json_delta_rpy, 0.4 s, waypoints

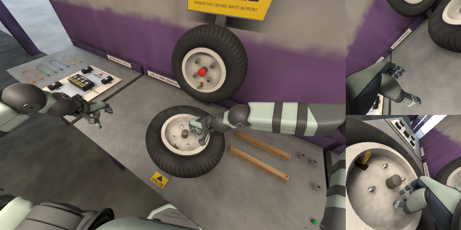R 480 -32 111, 1 -1 -100, 69 72 0, 11, tips 13 24 104, 13 56 105, 5 38 53, -9 36 47. L 432 363 198, -1 1 -100, -100 6 1, 70, tips 13 2 105, 18 -81 105, 3 -81 105, -10 -81 102. Base. Camera 131 15 637, 64 10 -76, 16 -99 0

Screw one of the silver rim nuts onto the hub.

{"right": {"position": {"x": 25.1, "y": -24.2, "z": -0.5}, "rotation": {"roll": -0.2, "pitch": 0.0, "yaw": 0.0}, "grip": 0.18, "thumb": {"thumb_x": -0.1, "thumb_y": -3.8, "thumb_z": 0.0}, "index": {"index_x": -0.1, "index_y": 1.7, "index_z": 0.0}, "middle": {"middle_x": 0.0, "middle_y": -0.9, "middle_z": 7.0}, "ring": {"ring_x": 0.0, "ring_y": -1.4, "ring_z": 5.8}}, "left": {"position": {"x": -0.5, "y": -0.5, "z": 0.3}, "rotation": {"roll": 0.1, "pitch": 0.0, "yaw": -0.1}, "thumb": {"thumb_x": 0.0, "thumb_y": -0.1, "thumb_z": 0.0}, "index": {"index_x": -0.1, "index_y": 0.7, "index_z": 0.8}, "middle": {"middle_x": 0.1, "middle_y": 0.6, "middle_z": -0.1}}, "base": {"forward": 0.0, "left": 0.2, "turn_left": 0.1}}
